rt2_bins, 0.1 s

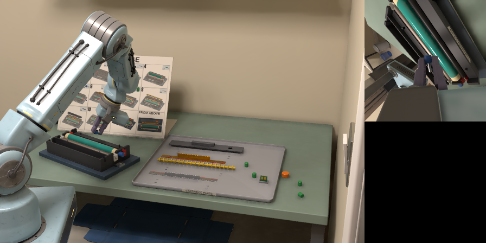R 215 481 885, -52 0 -86, 82 29 -49, 12. Base. Camera 447 -1078 1529, 3 93 -37, 100 -4 -2

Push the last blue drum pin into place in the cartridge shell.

0 110 141 129 148 123 141 228 128 128 128
